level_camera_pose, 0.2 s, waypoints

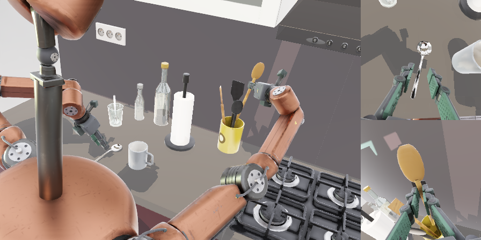R 348 550 1242, -16 27 95, 98 17 11, 11. L -262 818 1140, 29 88 37, 78 0 -62, 36. Camera 897, 4 51 86, 100 -8 0
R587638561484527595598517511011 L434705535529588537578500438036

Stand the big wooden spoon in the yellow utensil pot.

R587653563485526595598517511001 L434705535529588537578501438036
